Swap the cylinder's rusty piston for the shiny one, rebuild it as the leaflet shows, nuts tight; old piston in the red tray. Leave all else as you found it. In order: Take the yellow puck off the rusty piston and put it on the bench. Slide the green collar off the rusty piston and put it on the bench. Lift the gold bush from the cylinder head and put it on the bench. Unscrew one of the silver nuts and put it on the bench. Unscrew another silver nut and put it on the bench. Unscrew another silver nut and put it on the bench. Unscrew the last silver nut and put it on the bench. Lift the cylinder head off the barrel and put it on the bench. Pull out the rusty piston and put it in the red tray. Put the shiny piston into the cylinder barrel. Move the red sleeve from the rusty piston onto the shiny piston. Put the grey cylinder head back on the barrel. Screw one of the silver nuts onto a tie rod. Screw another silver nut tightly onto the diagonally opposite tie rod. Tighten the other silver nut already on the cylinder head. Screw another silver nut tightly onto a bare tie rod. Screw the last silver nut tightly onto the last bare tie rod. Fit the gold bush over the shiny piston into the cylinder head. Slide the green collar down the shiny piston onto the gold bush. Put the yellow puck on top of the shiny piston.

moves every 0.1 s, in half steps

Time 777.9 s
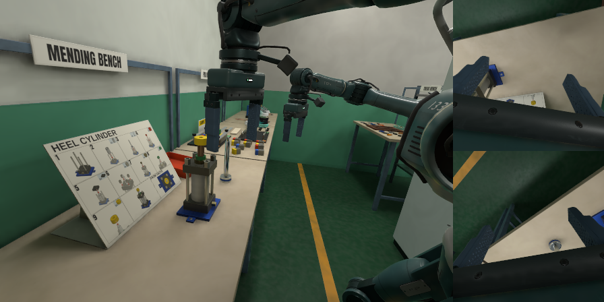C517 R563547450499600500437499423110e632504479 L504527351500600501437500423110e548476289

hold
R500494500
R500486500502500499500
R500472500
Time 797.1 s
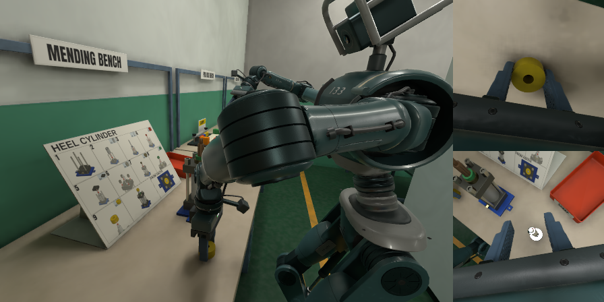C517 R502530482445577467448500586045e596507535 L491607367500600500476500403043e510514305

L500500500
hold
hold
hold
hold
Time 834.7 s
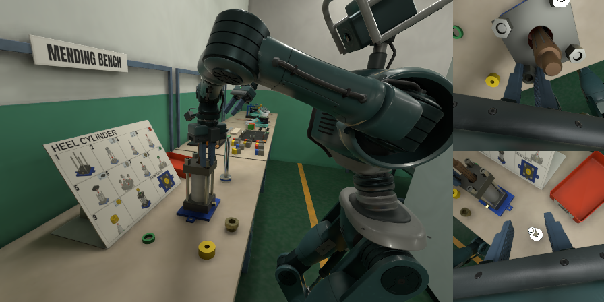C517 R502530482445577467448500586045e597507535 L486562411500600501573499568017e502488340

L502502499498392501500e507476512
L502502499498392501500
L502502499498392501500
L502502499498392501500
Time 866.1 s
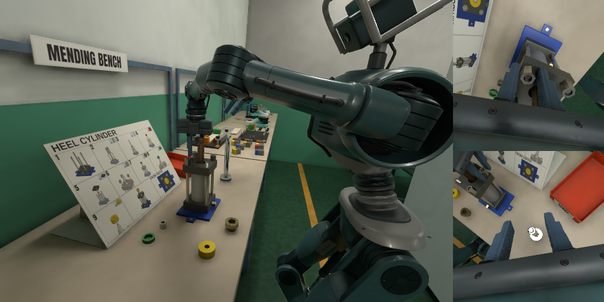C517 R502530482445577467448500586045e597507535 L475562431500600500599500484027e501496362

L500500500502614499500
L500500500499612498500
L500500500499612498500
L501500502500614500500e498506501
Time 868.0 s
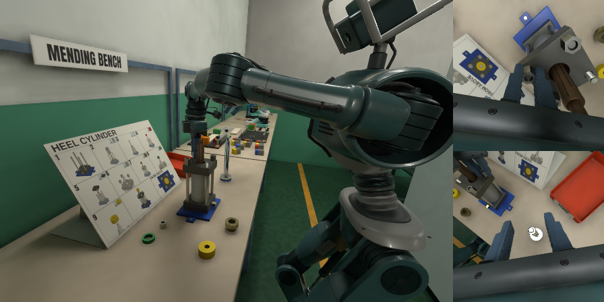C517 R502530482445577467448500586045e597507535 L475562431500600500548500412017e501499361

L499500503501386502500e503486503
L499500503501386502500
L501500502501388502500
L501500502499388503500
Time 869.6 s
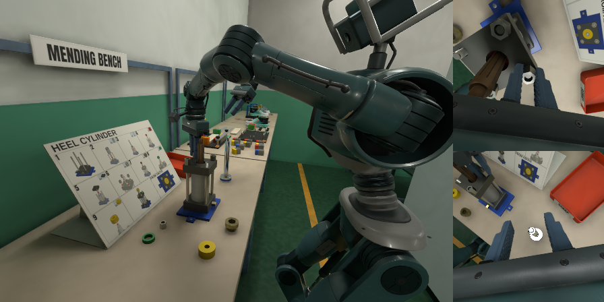C517 R502530482445577467448500586045e597507535 L474562431501600501434500575017e505487365

L501502502496396502500
L501502502498434501500
L501502502498476501510
hold
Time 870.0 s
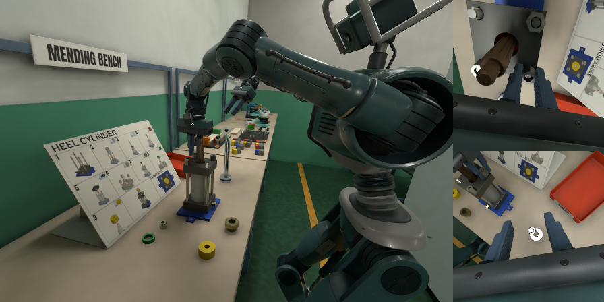C517 R502530482445577467448500586045e597507535 L475562431500600501406500534022e506485367

L500500500
hold
L500498500
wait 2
L500500500500544500500e500500500
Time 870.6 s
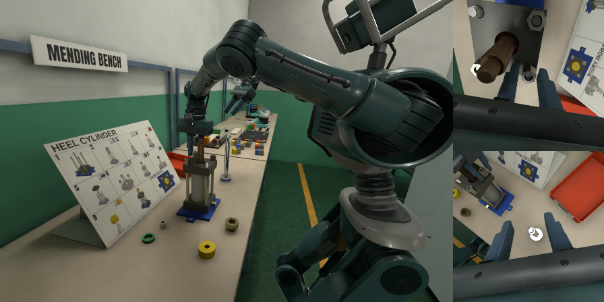C517 R502530482445577467448500586045e597507535 L475562431500600500407500538027e506485367

L500500500500590500500
L500500500499608498500
L500500500499608498500
L500500500500608500500
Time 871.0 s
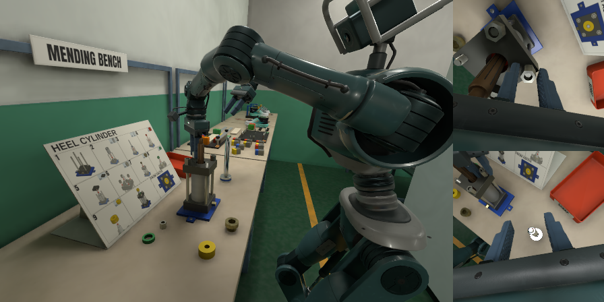C517 R502530482445577467448500586045e597507535 L475562431500600500462500592027e505488366

L500500500500608500500
L500500500499608498500
L498500501499608498500
L500500500499608498500
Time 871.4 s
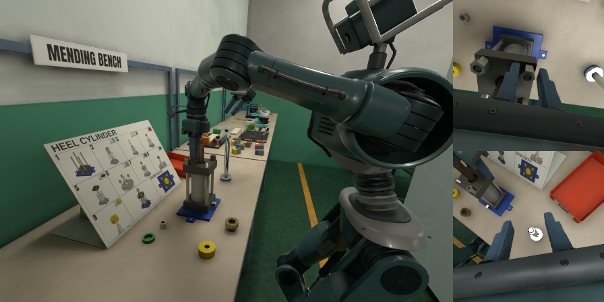C517 R502530482445577467448500586045e597507535 L474562431500600499540501592027e503491364

L500500500502608499500
L500500500502608499500
L500500500499608498500e497508499
L500500500499608498500
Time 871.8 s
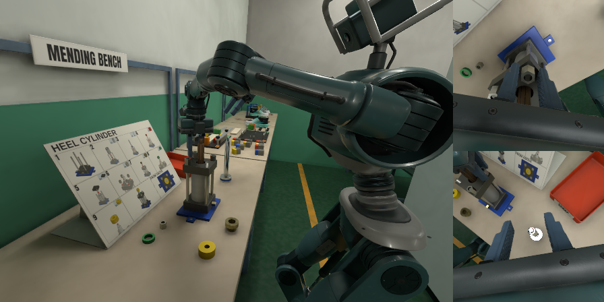C517 R502530482445577467448500586045e597507535 L474562431500600500594500535027e502494363

L501502502500608500500
L500502500500608500500
L500500500499608498500
L500500500499608498500
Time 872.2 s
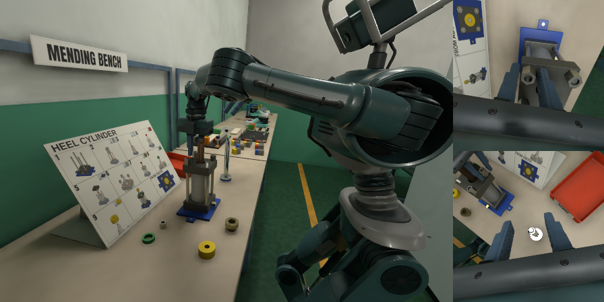C517 R502530482445577467448500586045e597507535 L475562431500600500590500456027e501497362

L500500500500608500500
L500500500500608500500
L500500500499608498500
L500500500499608498500e500502500
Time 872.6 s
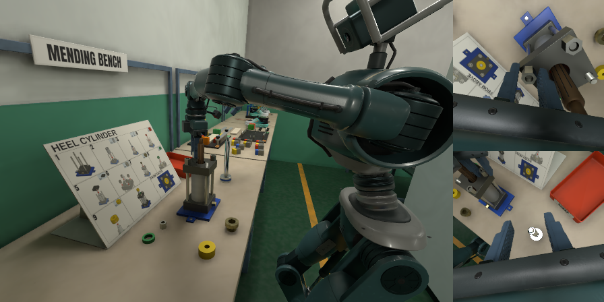C517 R502530482445577467448500586045e597507535 L475562431500600500540500409027e500500361

L500500500499608498500
L500498500500608500500
L501500502500608500500
L500500500499608498500
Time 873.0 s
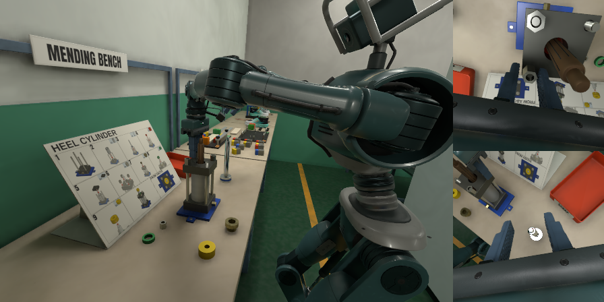C517 R502530482445577467448500586045e597507535 L475562431500600500453500412027e500501361

L500500500499602498500
L500500500500564500500
L500500500500524500500
hold
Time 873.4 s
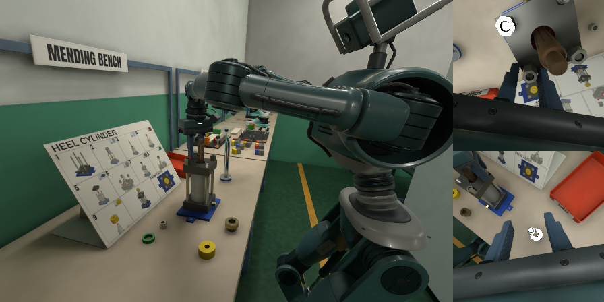C517 R502530482445577467448500586045e597507535 L474562431500600500423500436027e500502361

L500500500500500500473
hold
hold
hold
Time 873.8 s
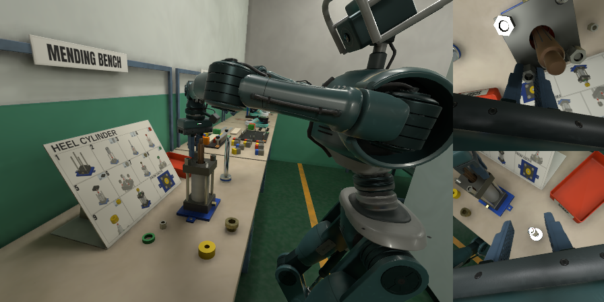C517 R502530482445577467448500586045e597507535 L474562431500600500423500436017e500502361

hold
hold
L503500501500454500500
L503500501500410500500
L503500501500392500500
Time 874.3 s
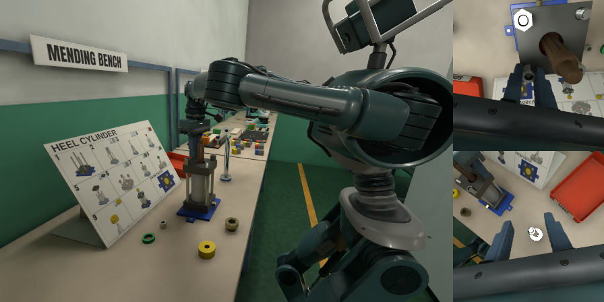C517 R502530482445577467448500586045e597507535 L474562431500600500456500410017e500502361

L503500503501390502500e503488501
L503500503501390502500
L503500503501390502500
L503500503501392502500
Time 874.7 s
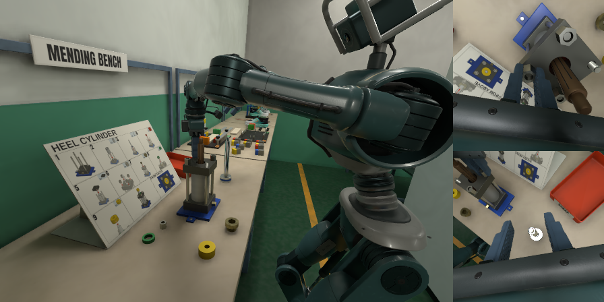C517 R502530482445577467448500586045e597507535 L474562431501600500534500406017e500500361

L502500504501390502500e503484503
L502500504499390503500
L502502504499390503500
L502502504499390503500
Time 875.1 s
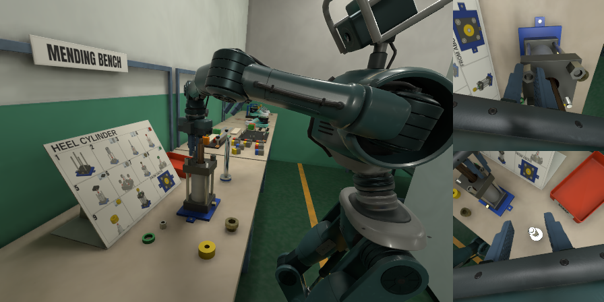C517 R502530482445577467448500586045e597507535 L474562430501600500591500459017e501497361

L502502504499390503500
L502502504499390503500
L502502504499390503500
L500502504499392503500e507482510
